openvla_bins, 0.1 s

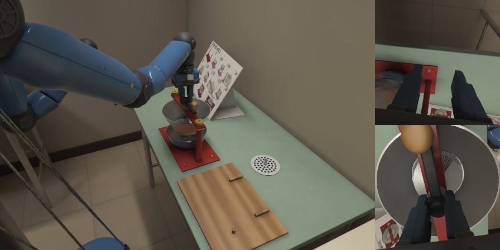R -6 -99 987, 3 81 59, -92 25 -30, 22. L -293 -109 1030, 29 72 63, -31 -56 77, 41. Base. Camera 721, -2 -81 -58

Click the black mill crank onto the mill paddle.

128 129 128 128 128 128 0 128 128 128 128 128 128 111 128 128 128
